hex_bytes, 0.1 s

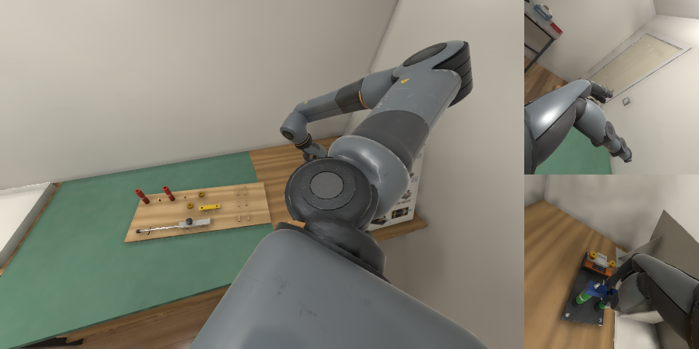R 213 519 529, 2 100 1, 100 -2 -4, 3, tips 17 32 124, 24 58 125, 6 45 63, -14 43 56. L -516 131 -71, -25 2 97, 96 -11 26, 96, tips 17 13 122, 29 -106 123, 6 -107 125, -18 -107 121. Base. Head -57 48. Camera 1478, 0 74 67, 100 0 0

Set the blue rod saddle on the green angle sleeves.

8018057FE800800800FFF7EF8067FB800800800800800800800800800800800800800800800000800800800800800800800800800800800800800800800800800
